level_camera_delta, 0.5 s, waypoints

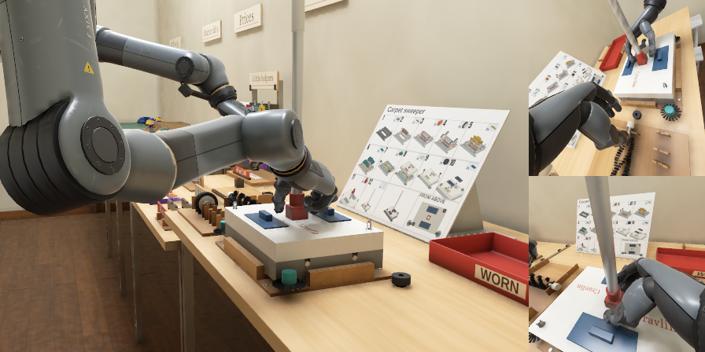R 58 205 942, -25 77 59, 92 0 39, 49, tips 17 14 123, 27 80 124, 6 80 125, -13 40 67. L -45 156 1163, 0 100 0, -90 0 45, 38, tips 17 -20 123, 26 -74 124, 6 -74 124, -13 -40 67. Base. Camera 1130, 0 16 99, 100 0 0

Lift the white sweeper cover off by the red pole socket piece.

R499503503500500500484t500507500i500492500m500489500r500500500 L500500500500500500499t500500500i500500500m500500500r500500500
